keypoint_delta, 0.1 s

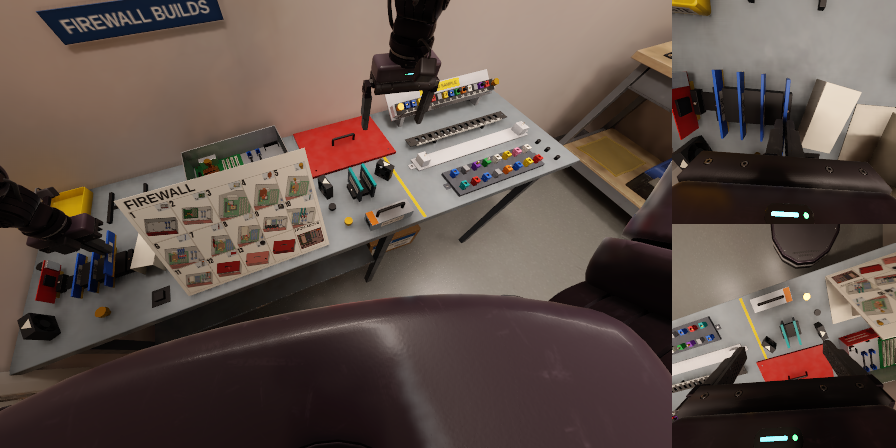R 123 326 441, 0 100 0, -99 0 -17, 110. L -614 569 239, 0 100 0, 93 0 38, 4. Base. Camera 665, 0 87 49, 100 0 0

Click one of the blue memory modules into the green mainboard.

R500500500500500500500500500 L501461500495500499504501501 B500500500
